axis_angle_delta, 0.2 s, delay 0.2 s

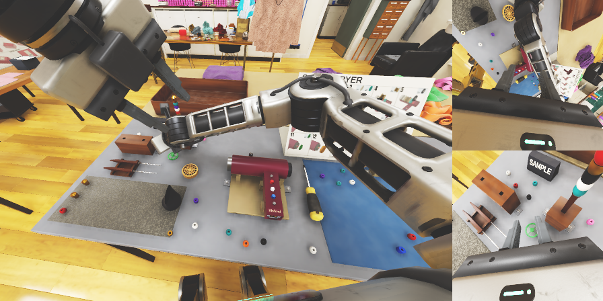R 536 146 75, 58 41 -71, 58 -81 0, 30. L 335 47 329, 35 -38 -86, 61 -61 51, 50. Base. Head -8 47. Camera 119 -11 457, 68 -9 -73, -13 -99 0

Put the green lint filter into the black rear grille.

right position: 0.2 -0.1 -4.5; rotation: 0.13 0.67 0.73 0.7
left position: 0.0 0.0 0.0; rotation: 0.52 0.85 -0.03 0.1
base: 0.0 0.0 0.0
